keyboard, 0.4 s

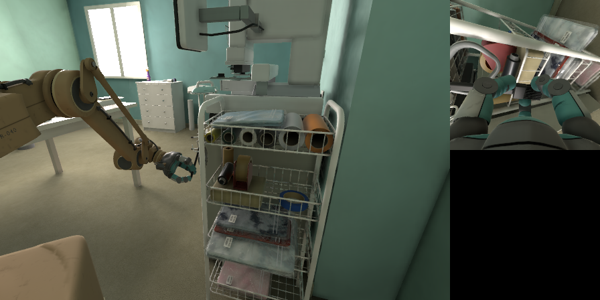R -142 394 769, 89 40 -19, -33 89 31, 32, tips 0 -27 119, 19 11 119, -26 15 120. Camera 1121, 0 36 93, 100 0 0

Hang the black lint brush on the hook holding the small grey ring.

> d4 f2 s1 q1 l2 x15
